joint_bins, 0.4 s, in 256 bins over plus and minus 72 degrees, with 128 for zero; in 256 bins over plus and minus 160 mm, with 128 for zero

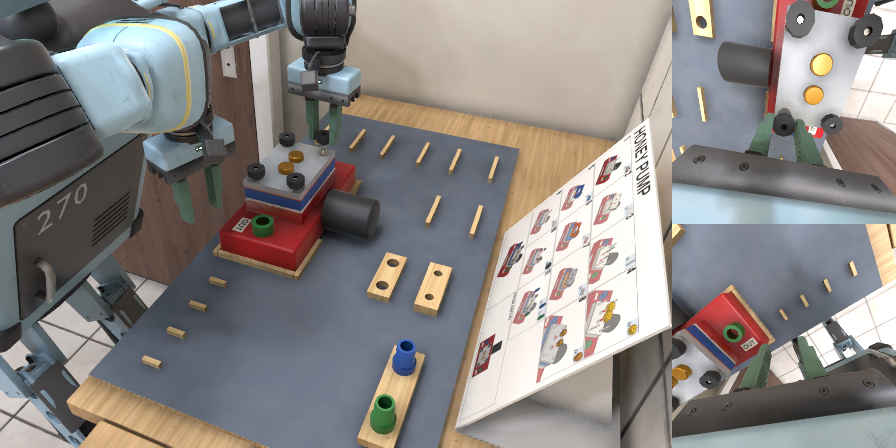R joints 141 4 -96 120 -66 73 131, 266 44 155, 0 0 -100, -35 -94 0, 38. L joints 117 70 -77 132 103 -102 149, 350 299 160, 0 0 -100, -100 8 0, 29. Torso joints 446. Base. Camera 678 -472 626, -29 73 -62, 93 38 1

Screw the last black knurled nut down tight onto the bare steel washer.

128 128 128 128 128 128 128 88 127 129 128 128 127 129 128 48 128 128 128 128
